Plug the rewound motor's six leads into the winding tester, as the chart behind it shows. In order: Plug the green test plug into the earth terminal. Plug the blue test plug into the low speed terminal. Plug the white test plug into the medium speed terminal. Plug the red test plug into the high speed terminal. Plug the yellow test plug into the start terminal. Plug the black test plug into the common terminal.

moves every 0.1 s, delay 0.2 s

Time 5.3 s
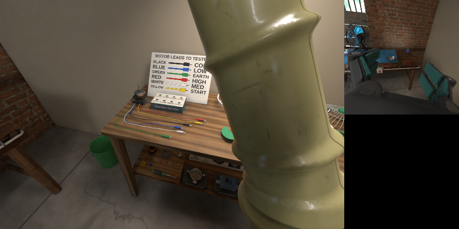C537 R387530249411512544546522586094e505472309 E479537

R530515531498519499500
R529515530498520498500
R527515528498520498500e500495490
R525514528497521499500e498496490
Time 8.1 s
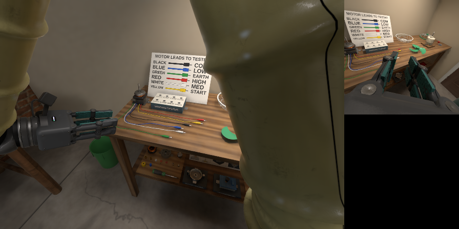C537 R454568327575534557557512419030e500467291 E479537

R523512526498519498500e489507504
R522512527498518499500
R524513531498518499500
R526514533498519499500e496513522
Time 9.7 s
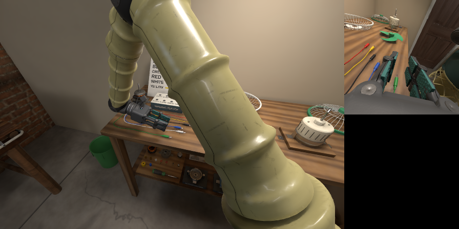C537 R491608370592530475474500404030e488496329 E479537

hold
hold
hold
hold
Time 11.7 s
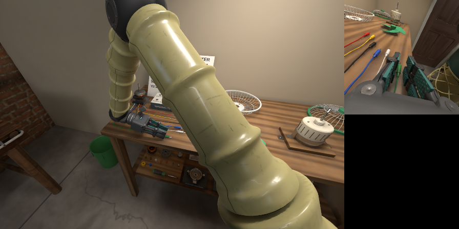C537 R489621370592531476475500403019e483504333 E479537

R500503500
hold
hold
R500501500500500501490
R501500500500500501490
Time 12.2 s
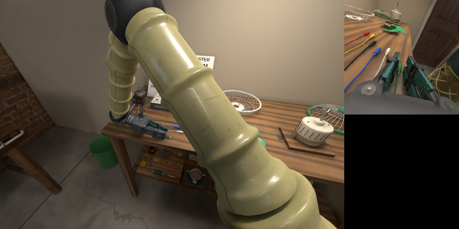C537 R488622370592530476475500403019e483505334 E479537

R500500500500500501491
R500500499500500500494
R500500499500500500494
R500500500500500500494
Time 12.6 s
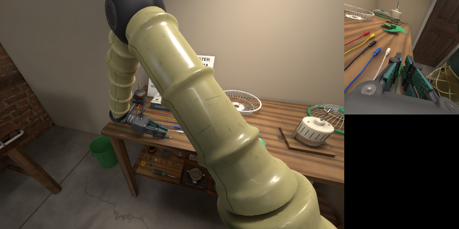C537 R489621370592531476475500403011e483505334 E479537

hold
hold
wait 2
R499493500500500501500
R499484500500500502500
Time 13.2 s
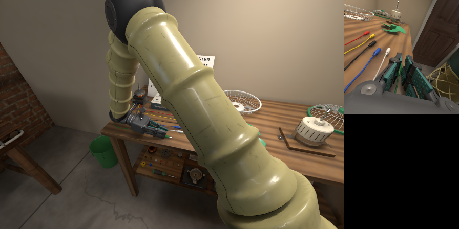C537 R489622370592531476475500403011e483505334 E479537

R499472500500498507500
R499465501499496513500e533462487
R499462504499496516500e543459487
R499463508499496517500e546463488
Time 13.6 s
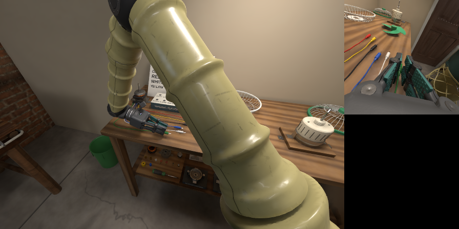C537 R488613370590537478477498403011e487499330 E479537

R498468514500495518500e546470491
R498473518500495518500
R499479522499495518500
R499485525499495518500
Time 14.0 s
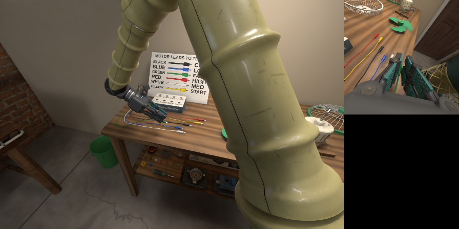C537 R487598375579560484486492401011e506483326 E479537

R499490526499495518500
R499493527500495518500
R499496529500495518500
R499499529500495518500
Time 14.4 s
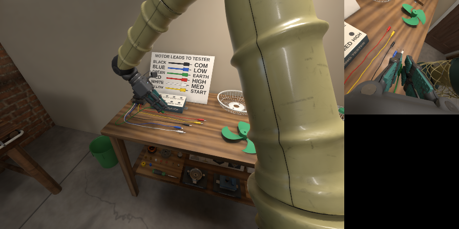C537 R487592385561579488496488401011e525478328 E479537

R499501528500495518500
R499500528500495518500
R499500528499495518500
R499501529499495519500
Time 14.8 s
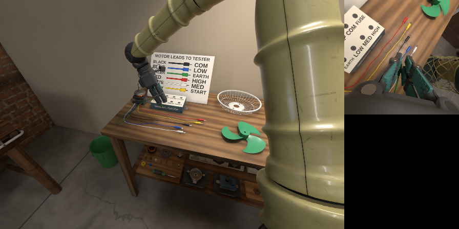C537 R486591398539592492507488401011e542479334 E479537

R498502530500495519500
R497501531500495518500
R497501532500495518500
R496501533500495519500
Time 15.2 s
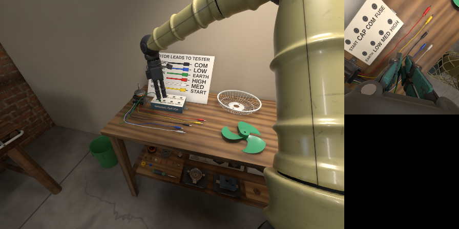C537 R485591411513599492518490402011e559486341 E479537

R496502535499495519500
R495503537499495518500
R493510539500495517500
R494517537500496515500e518545526
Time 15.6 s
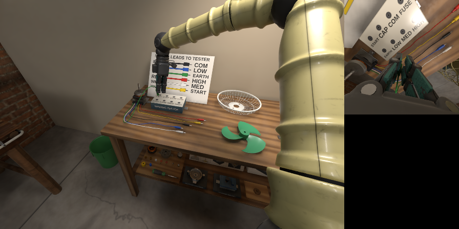C537 R484591426487599491527495404011e573498350 E479537

R496521524500498509500e516540522
R498522510e509525513
R498515501e503510505
R498508498e501505502
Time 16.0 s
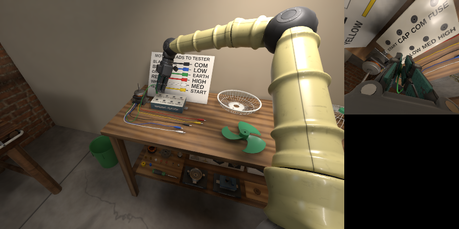C537 R482598439471595489532500405011e580515359 E479537

R500504499500500500500e500501500
hold
R498500500
hold
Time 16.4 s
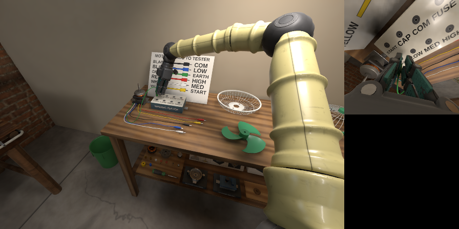C537 R482602439470595490532500405011e581518361 E479537

hold
hold
R500502499
R500504500
R500506500
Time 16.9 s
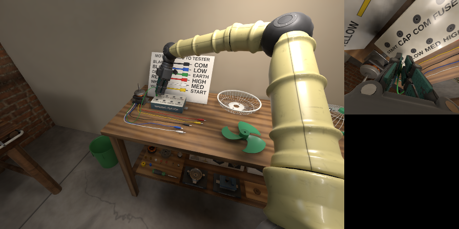C537 R482602439470595490532500405011e581518361 E479537

R500505500
R500505500
R500504500
R500505499
